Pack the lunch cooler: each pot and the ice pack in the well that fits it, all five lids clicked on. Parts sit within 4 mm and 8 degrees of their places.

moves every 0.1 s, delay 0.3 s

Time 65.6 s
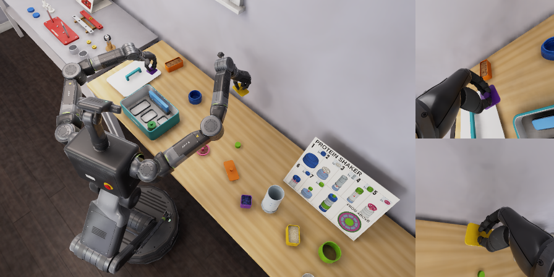C557 R547793517502600499595498530010t515532624i524555625m506558626r490542557l478542552e508770436 L421819576499600501438500422010t515468624i524443625m507442625r490457556l478458551e334778523

B487451440
B485446433
B483441427
B482438423
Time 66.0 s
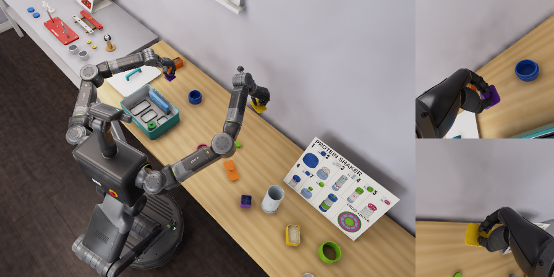C557 R571793485502600499598498518010t515532624i524555625m506558626r490542557l478542552e520770413 L453818560499600501428500430010t515468624i524443625m507442625r490457556l478458551e356778520

B481435419
B481436419
B481437420
B481439423
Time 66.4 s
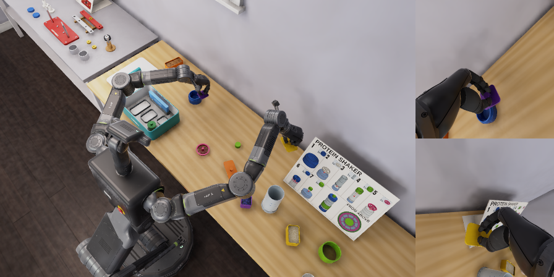C557 R601793426502600498600498497010t515532624i524555625m506558626r490542557l478542552e536770368 L502818525499600501415500447010t515468624i524443625m507442625r490457556l478458551e397778507

B483443429
B485448436
B488455443
B490463453
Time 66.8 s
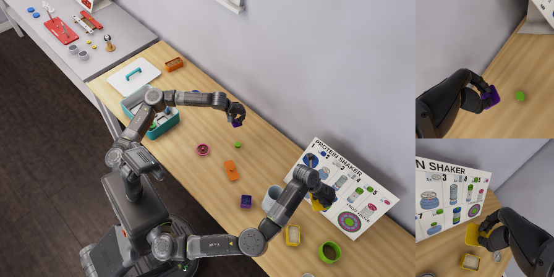C557 R620793349501600498596499472010t515532624i524555625m506558626r490542557l478542552e541770304 L549818470500600502405500470010t515468624i524443625m507442625r490457556l478458551e447778476

B493471464
B495481476
B498491488
hold
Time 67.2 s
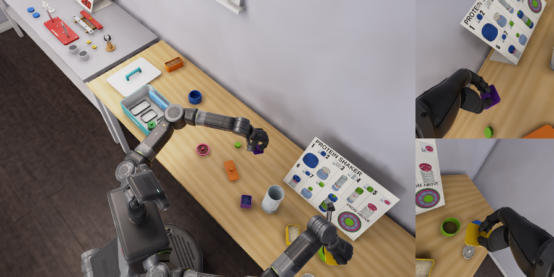C557 R621793306501600498591499458010t515532624i524555625m506558626r490542557l478542552e537770272 L568818435500600502401500484010t515468624i524443625m507442625r490457556l478458551e468778455

hold
L499499500
hold
hold
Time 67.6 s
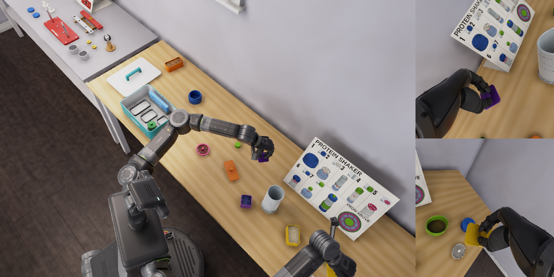C557 R621793300501600498590498456010t515532624i524555625m506558626r490542557l478542552e536770268 L570818430500600502401500486010t515468624i524443625m507442625r490457556l478458551e471778452

hold
hold
hold
L497495497
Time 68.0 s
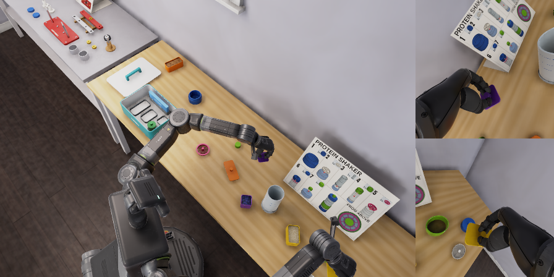C557 R621793300501600498590498456010t515532624i524555625m506558626r490542557l478542552e536770268 L570818430500600502401500486010t515468624i524443625m507442625r490457556l478458551e471778452

L495490491500501500500
L489487478500504500500
L483489464500506500500
L477493452499507500500
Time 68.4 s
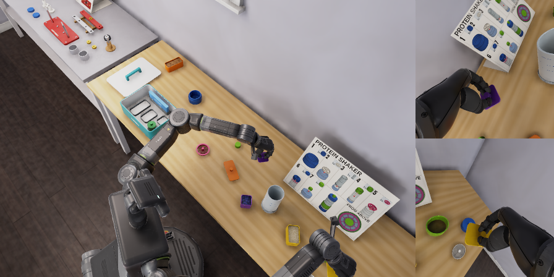C557 R621793300501600498590498456010t515532624i524555625m506558626r490542557l478542552e536770268 L570817429500600502401500486010t515468624i524443625m507442625r490457556l478458551e471778452

L474497444499508500500e500494498
L473503441499509500500e503494495
Rt499509498i499497499r499501499 L474509442499509500500e508496492
L475521447499509501500e510503492
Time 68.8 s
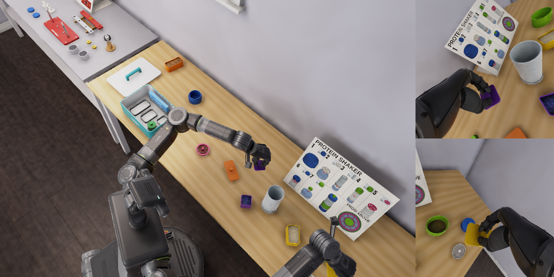C557 R621793300501600498590498456010t515532624i524555625m506558626r490542557l478542552e536770268 L563814413500600501400500495010t515468624i524443625m507442625r490457556l478458551e470775452

L478531454499508501500
L485538468499505501500
L491536482499503500500
L495528493i499505499m499506498
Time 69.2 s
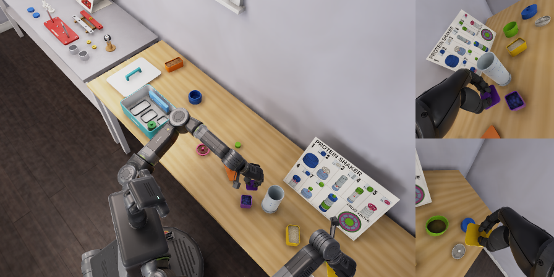C557 R621793300501600498590498456010t515532625i524555625m506559626r490543556l478542551e536770268 L553820390500600501400500507010t515468624i524443625m507442625r490457556l478458551e472774450

L497518498
L498507500
hold
hold
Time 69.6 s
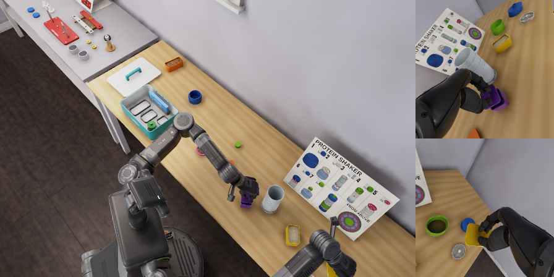C557 R621793300501600498590498456010t515532625i524555625m506559626r490543556l478542551e536770268 L550833383500600500401500511010t515468624i524443626m507442625r490457556l478458551e476780449

L499499501
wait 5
L499498501
hold
hold
hold
L498504501499499499500
Rt501509497 L498508502499498499500
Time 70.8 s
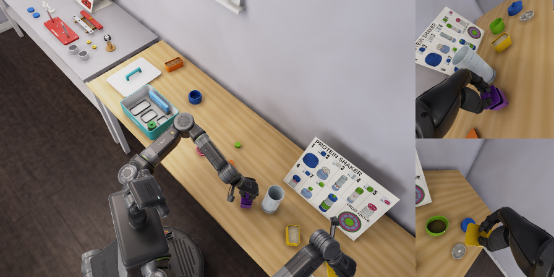C557 R621793300501600498590498456010t515532625i524555625m506559626r490543556l478542551e536770268 L550835383500600500401500511010t515467624i524443626m506442626r490457556l478458551e476782449

L498511502499498499500
L499510501e501504500
L499511500e501504500
L499510500t500489497i499506497e501505500
L498509500e501505500
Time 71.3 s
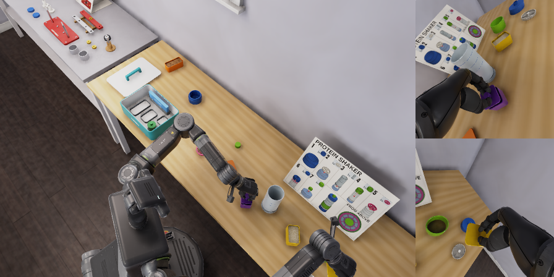C557 R621793300501600498590498456010t515532624i524555626m506559626r490543556l478542551e536770268 L550838384501600499400501509010t515467624i524443626m506442626r490457556l478458551e476783450

L498508501
L498508501
hold
hold
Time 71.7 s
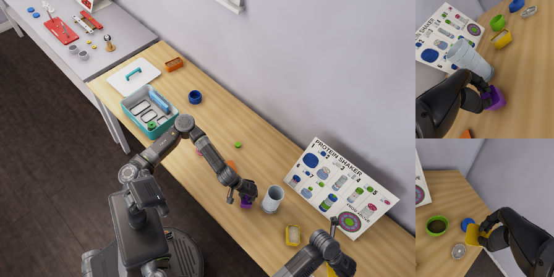C557 R621793300501600498590498456010t515532624i524555626m506559626r490543556l478542551e536770268 L550841384502600498400502509009t515468624i524444625m506443625r490457556l478458551e476785450

L498502501
L498496501
L498489501
L498482501
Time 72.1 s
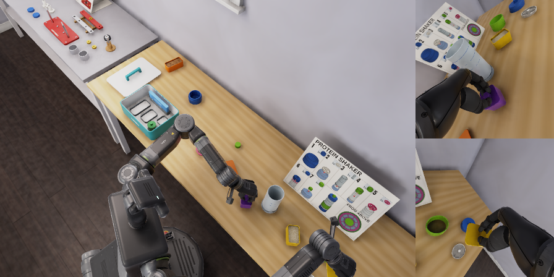C557 R621793300501600498590498456010t515532624i524555626m506559626r490543556l478542551e536770268 L550842384502600498400502509009t515467624i524444625m506443625r490457556l478458551e476785450

L494472505499499500500
L488466511499498500500
L475468526499495499500e471483519
L463474540499492499500
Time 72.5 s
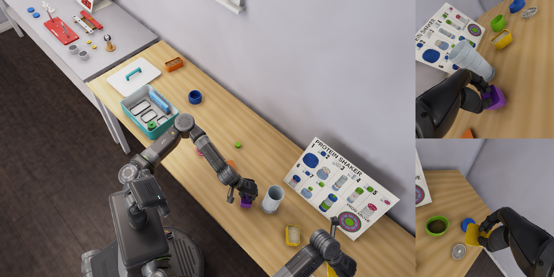C557 R621793300501600498590498456010t515532624i524555626m506559626r490543556l478542551e536770268 L550838384501600498400501509010t515468624i524444625m506442626r490457556l478458551e476783450

L454481550499490499500
L451487552499490499500
L451490552498490499500
L451490552498490499500e430509522
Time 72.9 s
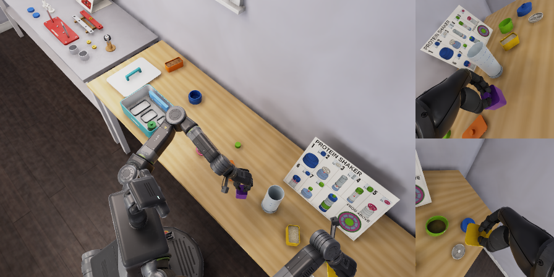C557 R621793300501600498590498456010t515532624i524555626m506559626r490543556l478542551e536769268 L541826393502600497400502502010t515468624i524444625m506442626r490457556l478458551e464777457

L451490551499490499500
L451490552499490499500
L451490552499489499500
L451490552499489499500
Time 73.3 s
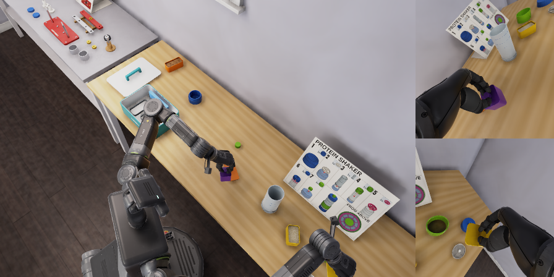C557 R621793300501600498590498456010t515532624i524555626m506559626r490543556l478542551e536770268 L522822414505600495401505488010t515468624i524444625m506442626r490457556l478458551e437781469

L451490551499490500500
L452490551499490499500
L451490552500490499500t502488497m500506497e445527480
L451490552500490499500e452528478
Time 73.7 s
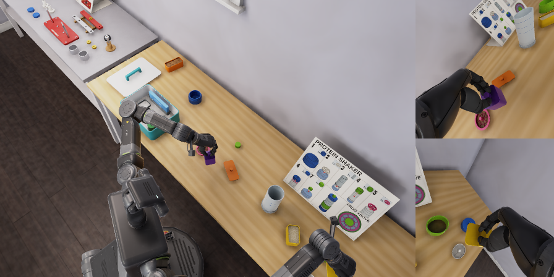C557 R621793300501600498590498456010t515532624i524555626m506559626r490543556l478542551e536770268 L502818436509599495404507473010t515468624i524444625m506442626r490457556l478458551e407789471

L452490551499490499500e461529478
L452489550499490499500
L451490551500489499500
L452490550500489499500
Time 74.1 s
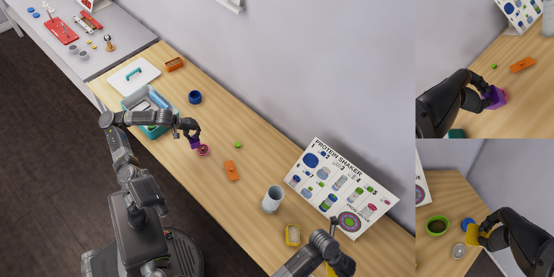C557 R621793300501600498590498456010t515532624i524555626m506559626r490543556l478542551e536770268 L482814457511599495409508459010t515468624i525444625m506442625r490457556l478458551e383800463

L452489550500490498500e484514485
L453490550500490499500e489511489
L453494550500490499500e492508491
L456500547500490499500e492507491
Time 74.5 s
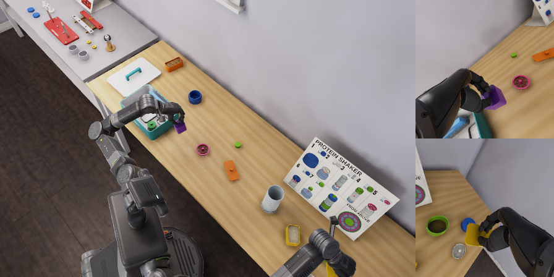C557 R620793300501600498590498456010t515532624i524555626m506559626r490543556l478542551e536770268 L460810481515599495417510445010t515468624i525444625m507442625r490457556l478458551e369810453

L464521537501492499500e489513486
L473542528501494499500
L485550515
L494545506501498500500
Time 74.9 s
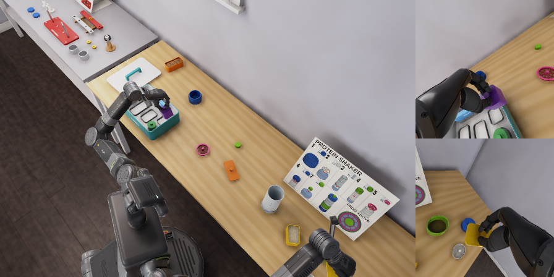C557 R620793300501600498590498456010t515532624i524555626m506559626r490543556l478542551e536770268 L442810501518598497426511434010t515468624i525444625m507442625r490457556l478458551e366814448

L499533500
L500520499e498507494
L500509499e500506497
hold
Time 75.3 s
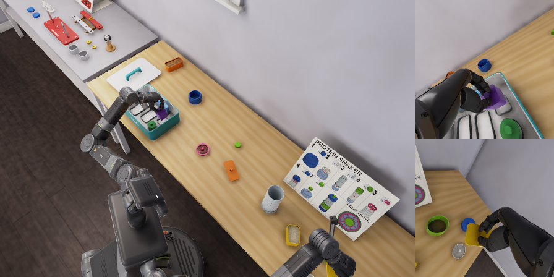C557 R620793300501600498590498456010t515532624i524555626m506559626r490543556l478542551e536770268 L436827507518598498429512431010t515468624i525444625m507442625r490457556l478458551e361818442

hold
hold
hold
hold
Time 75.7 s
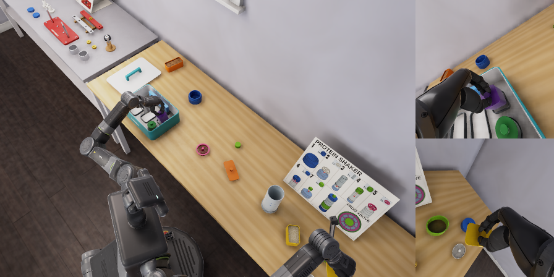C557 R620793300501600498590498456010t515532624i524555626m506559626r490543556l478542551e536770268 L436833507518598499429512431010t515468624i525444625m507442625r490457556l478458551e360820440

hold
L502498498
hold
L501498498
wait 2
L501502498501500502500
L502505498502500503500
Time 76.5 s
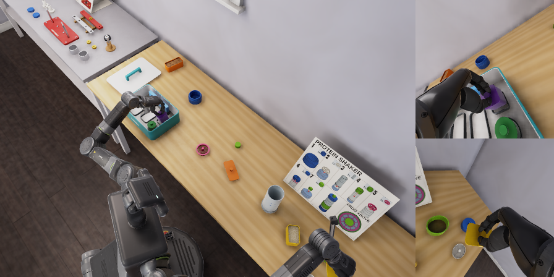C557 R620793300501600498590498456010t515532624i524555626m506559626r490543556l478542551e536770268 L436833507518598499429512431010t515468624i525444625m507442625r490457556l478458551e360820440

L502507498
L500507499
L497504499
L494501500
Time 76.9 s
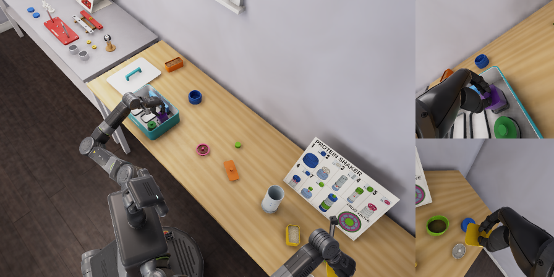C557 R620793300501600498590498456010t515532624i524555626m506559626r490543556l478542551e536770268 L437835506516599500429511431010t515468624i525444625m507442625r490457556l478458551e360820440

L496502499500500502500
L501505499501500505500
L508506498501500509500
L512506499501500512500
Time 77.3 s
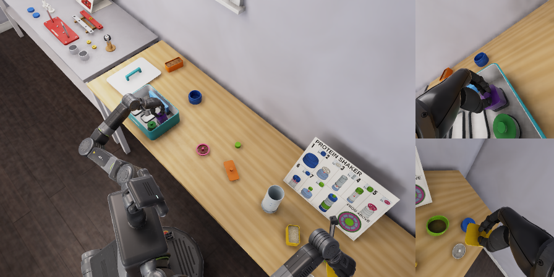C557 R620793300501600498590498456010t515532624i524555626m506559626r490543556l478542551e536770268 L435837507516599500429511431010t516468624i525444625m507442625r490457556l478458551e359821439

L509505499500500510500
hold
hold
hold
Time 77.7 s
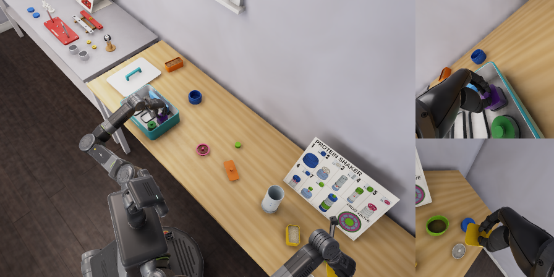C557 R621793300501600498590498456010t515532624i524555626m506559626r490543556l478542551e536770268 L438839506502600501428502431009t516467624i525443625m507442625r490457556l478458551e361815444

R497502504 L499500500t500494498i499503499m500503498
R495507510 L499499499t500501500i500501500m500501500e501503500
R491515521 L499496499i500499500m500499500e501503500
R486522530 L499492500t500502500i500498500m500499500e501500501
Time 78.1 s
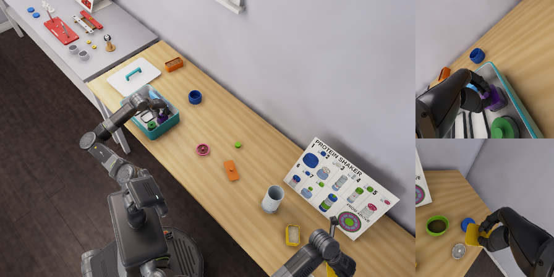C557 R620793300501600498590498456010t515532624i524555626m506559626r490543556l478542551e536770268 L438839506501600501428501431009t516467624i525443625m507442625r490457556l478458551e362815444

R481529540 L500485500t500502500i500498500m500498500e502498503
R479535545499500500500 L501479498500501500500t500502500i500497500m500497500e505498506
R479539547 L507471494500503500500t500507500i500490500m500490500r500502503l501502502
R479540547 L514468488500506500500t500512500i499486500m500486500r500503504l500501503
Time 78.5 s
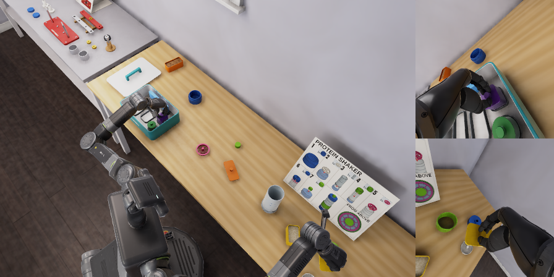C557 R616800310501600498590498456010t515532624i524555626m506559626r490543556l478542551e537772269 L438838507501600501428501431014t516470625i525441625m507440625r490457556l478458551e362816444

R480542545 L528472477500512500500t500509500i499488500r500502507l501502506
R481542541 L539480468500517500500l500501504
R485538532m500493497 L545490464500520500500r500500504e516491516
R489533524 L547497462500521500500r500500502l500500502e517491516
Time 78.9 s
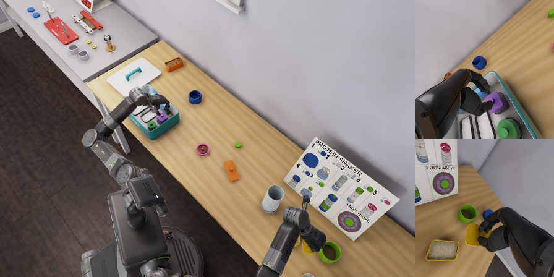C557 R606819332501600496590497456010t515532624i524555626m506559626r490543556l478542551e540779278 L444825502501600501422502438037t516480625i524428625m507427626r490460560l478459554e366812449

R494524513 L547503461500521500500r500500502e518489516
R497516505 L547506461499521500500r500500502e521488517
R499507500 L546507462499521500500l500500501
L546507462500521500500
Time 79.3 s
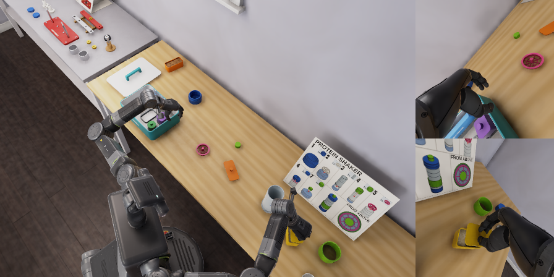C557 R601832343501600497590497456010t515532624i524555626m507558626r490543556l478542551e542784284 L460824489501600501409501459040t516481624i524426625m507425626r490460564l478460557e371809454

L545509462500520500500
L546509462500520499500l501501501
L547509461500521499500
L546508462500521499500
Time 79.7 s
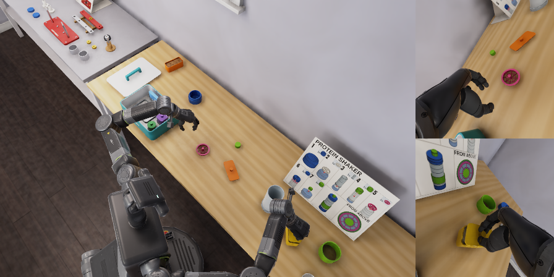C557 R601835343501600497590498456010t515532624i524555626m507558626r490543556l478542551e542786285 L480827474500600500401500488040t516481625i524426625m507425626r490460566l478460559e381803461

L546508463500520499500
L546508462500520499500e551480511
Re500498501 L545508463500520500500e554479507
L544508464500520500500
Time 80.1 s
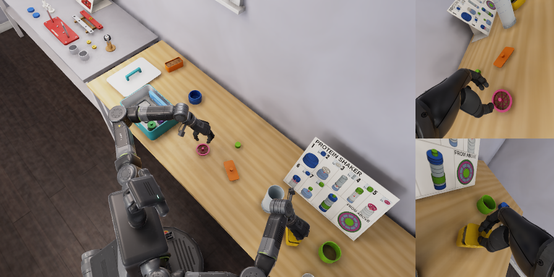C557 R601835343501600497590498456010t515532624i524555626m507558626r490543556l478542551e542786285 L501832456500600500402500521040t516481625i524426625m507425626r490460566l479461559e401793470

L538507469500517499500
R500497499500500500500 L531505474500514499500
L521503482500509499500
L513501488500506499500
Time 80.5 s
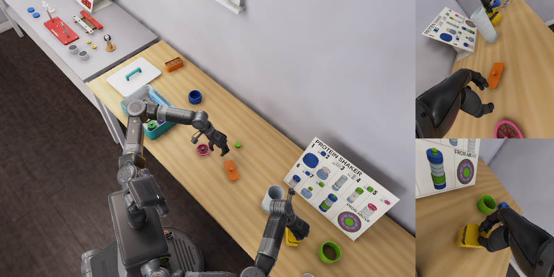C557 R601835343501600496590498456010t515532624i524555626m507558626r490543556l478542551e542786285 L518835444499600500411499545040t516481625i524426625m507425626r490460566l479461559e419787472

L505500494t499500500
hold
L499498499500500500500
hold
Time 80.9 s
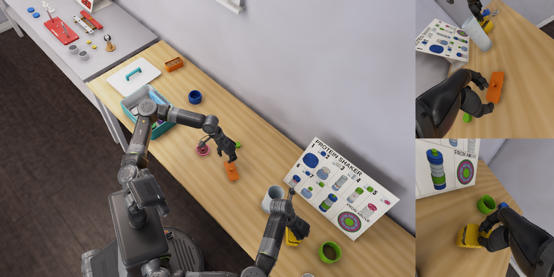C557 R601835343501600496590498456010t515532624i524555626m507558626r490543556l478542551e542786285 L526837437500600500417500556040t516481625i524426625m507425626r490460566l479461559e431785471

hold
L500499499
hold
R500499498
L499499499
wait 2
R500504498 L499499499
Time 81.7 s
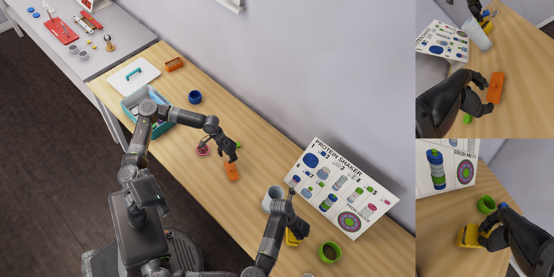C557 R601835343501600496590498456010t515532624i524555626m507558626r490543556l478542551e542786285 L526837437500600500417500556040t515481624i524426625m507425626r490460566l479461559e432785471

R501508499
R501511499
R500510499501500501500
R499511498
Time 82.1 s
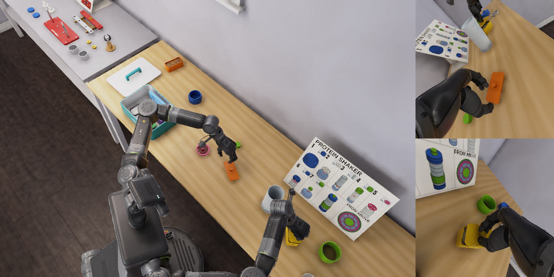C557 R602836343501600496590498456010t515532624i524555626m507558626r490543556l478542551e542786285 L526837437500600500417500556040t515481624i524426625m507425626r490460566l479461559e432785471

R499510498
R499510499
R500509499
Rt501510497
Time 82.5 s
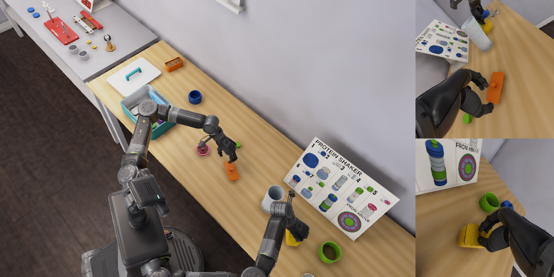C557 R602841343500600497590499456010t515532624i524555626m507558626r490543556l478542551e542788285 L526837437500600500417500556040t515481624i524426625m507425626r490460566l479461559e432785471

Rt502512497i499496499m499493497
hold
Rl500500499
R499508499
